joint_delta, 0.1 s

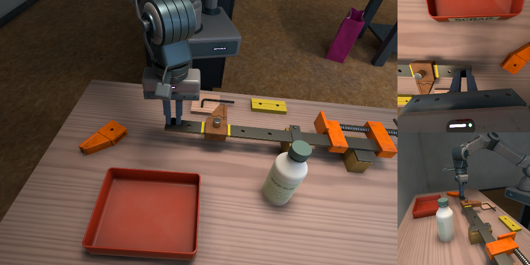R joints 48 56 65 84 -52 72 -147, 630 -115 76, 0 0 -100, -19 -98 -1, 12. Torso joints 467. Camera 1030 -160 475, -65 18 -74, 20 98 5

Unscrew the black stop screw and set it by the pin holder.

R501491504499508506504496
